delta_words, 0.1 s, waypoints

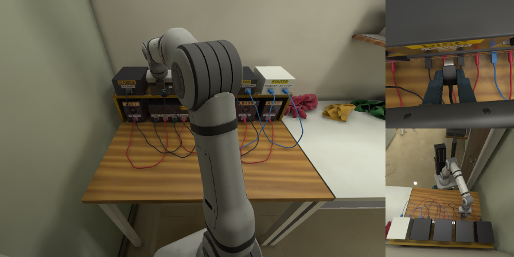R -132 365 675, -1 92 38, 100 0 1, 20. Base. Head -21 41. Camera 1359, 0 66 76, 100 0 0

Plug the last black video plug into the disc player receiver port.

R down 1 away 15 cw 1 close 20 B499500500 E502501
